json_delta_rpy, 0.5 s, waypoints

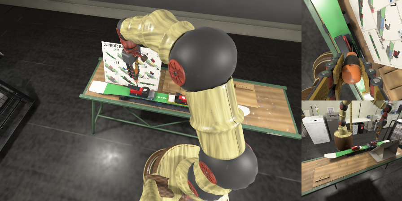R 520 363 250, -1 -1 -100, 90 -43 0, 31. Base. Camera 40 205 867, 46 6 -89, 14 -99 0

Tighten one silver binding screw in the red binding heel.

{"arm": {"position": {"x": 0.8, "y": -1.9, "z": -2.0}, "rotation": {"roll": -0.2, "pitch": -0.1, "yaw": -67.2}, "grip": 0.16}, "base": {"forward": -0.5, "left": 0.2, "turn_left": 0.0}}
